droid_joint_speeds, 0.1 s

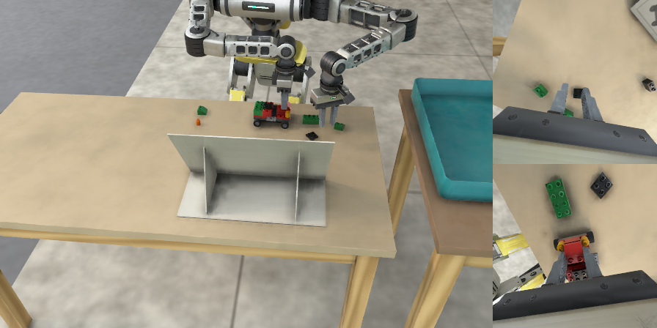R joints 83 -11 -92 88 -97 89 3, 311 141 80, 0 0 -100, 99 10 0, 30. L joints 95 65 -102 110 -90 82 77, 409 300 92, 0 0 -100, 54 -84 0, 26. Torso joints 299. Base. Camera 1622 380 948, -73 -21 -65, -26 97 -3

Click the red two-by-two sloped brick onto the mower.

[-0.07, 0.00, -0.07, -0.03, -0.06, -0.07, -0.02, 1.00, 0.00, -0.01, 0.00, -0.02, 0.00, 0.00, -0.01, 0.76, -0.001, 0.000, 0.000, 0.00]
